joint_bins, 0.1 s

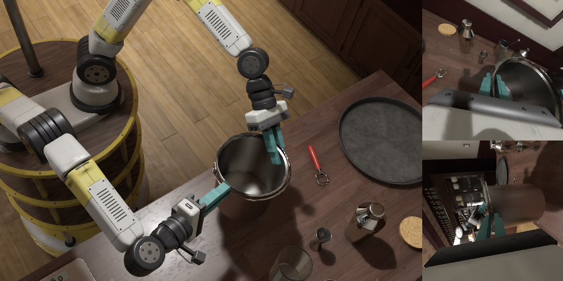R joints -18 55 -13 53 78 91 156, 691 218 273, -24 95 -21, 17 -17 -97, 11. L joints 66 17 43 100 20 25 142, 675 408 241, 74 -9 -66, 8 -97 22, 12. Camera 1065 -141 1316, -42 33 -85, 54 84 7

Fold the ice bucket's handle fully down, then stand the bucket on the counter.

129 130 129 127 128 129 137 26 128 128 128 128 128 128 128 1
